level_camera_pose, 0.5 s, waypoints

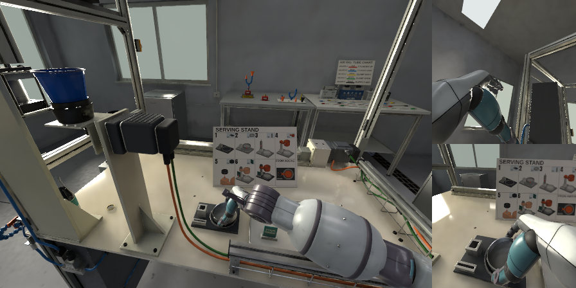R 34 553 505, -47 87 11, 25 1 97, 60, tips 21 4 153, 22 114 155, 9 56 78. L -583 -170 168, -10 25 96, 67 73 -12, 119, tips 21 14 152, 30 -130 154, 6 -130 154. Base. Head 10 27. Camera 599, 0 45 89, 100 0 0
R508638376453587511525501597060t500500500i500500500m500500500 L354458292490525596567573488119t500500500i500500500m500500500 B500500500 E500500

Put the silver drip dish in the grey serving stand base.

R507640377447584513525500597045t501514500i501485501
